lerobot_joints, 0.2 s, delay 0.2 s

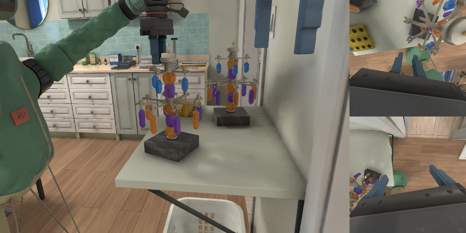R joints -24 133 33 93 128 -89 24, 732 -446 325, 0 0 -100, 0 -100 0, 110. L joints 126 32 -96 115 -57 88 44, 575 4 261, -1 -2 -100, -60 -80 2, 26. Torso joints 476. Base. Camera 552 -799 345, 8 94 -32, 99 -9 -4
{"right_j1.pos": -23.8, "right_j2.pos": 133.1, "right_j3.pos": 33.0, "right_j4.pos": 93.4, "right_j5.pos": 128.5, "right_j6.pos": -89.0, "right_j7.pos": 24.4, "right_grip.pos": 100, "left_j1.pos": 125.8, "left_j2.pos": 32.3, "left_j3.pos": -96.4, "left_j4.pos": 115.4, "left_j5.pos": -57.0, "left_j6.pos": 88.0, "left_j7.pos": 44.3, "left_grip.pos": 24, "t1.pos": 475.6, "forward.pos": 0.0, "left.pos": 0.0, "turn_left.pos": 0.0}

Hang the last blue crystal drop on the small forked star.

{"right_j1.pos": -23.8, "right_j2.pos": 132.9, "right_j3.pos": 32.9, "right_j4.pos": 93.4, "right_j5.pos": 128.4, "right_j6.pos": -89.0, "right_j7.pos": 24.3, "right_grip.pos": 100, "left_j1.pos": 122.3, "left_j2.pos": 42.0, "left_j3.pos": -98.0, "left_j4.pos": 119.3, "left_j5.pos": -62.5, "left_j6.pos": 89.8, "left_j7.pos": 28.7, "left_grip.pos": 24, "t1.pos": 475.4, "forward.pos": 0.0, "left.pos": 0.0, "turn_left.pos": 0.0}
